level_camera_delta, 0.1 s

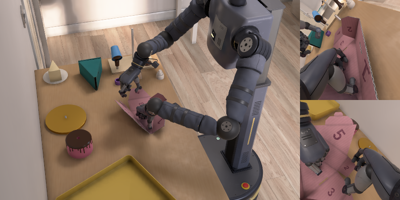R -92 1231 1421, 3 99 -11, -78 -4 -62, 31, tips 16 16 107, 16 79 108, 6 44 75, -10 40 66, -21 39 60. L -17 1319 1324, -13 99 -3, 24 0 -97, 30, tips 16 -16 107, 16 -79 107, 6 -44 74, -10 -40 66, -22 -39 59. Base. Camera 2167, 0 66 75, 100 0 0

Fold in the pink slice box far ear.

R473506496503490486499t500500500m499500499r500500500l500500500 L501509501498500499506t500500500i498490504m500500499r500500500l501500500 B500500500
